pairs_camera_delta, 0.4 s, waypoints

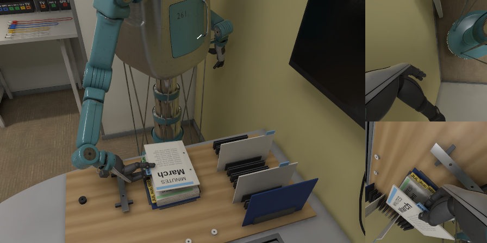R -106 158 949, 96 -20 20, 2 74 67, 0, tips 16 38 124, 21 52 125, 5 53 125. L 138 -332 1455, -54 3 84, -64 -67 -38, 96, tips 15 12 123, 21 -106 124, 4 -106 125. Base. Camera 1592, 2 -75 -66

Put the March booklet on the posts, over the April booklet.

R: position x=+0 y=+0 z=+1 rotation rx=-0.8 ry=+0.1 rz=+3.2 thumb thumb_x=+2 thumb_y=+17 thumb_z=-7 index index_x=-1 index_y=-9 index_z=-4 middle middle_x=+0 middle_y=-4 middle_z=-2 | L: position x=+0 y=+0 z=+0 | base forward=+0 left=+0 turn_left=+0.0
